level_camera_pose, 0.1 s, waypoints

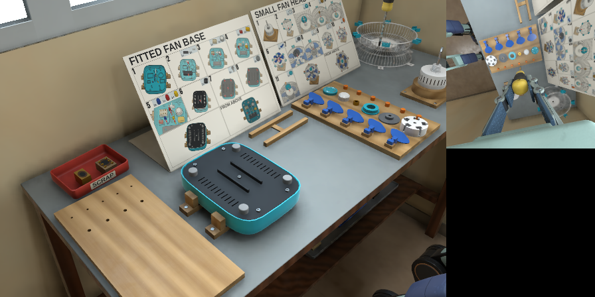R 442 323 1169, 1 100 0, -68 0 74, 31. Base. Camera 1469, -1 59 81, 100 1 0
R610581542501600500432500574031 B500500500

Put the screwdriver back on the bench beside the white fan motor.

R610581542501600500433500574022 B498468499
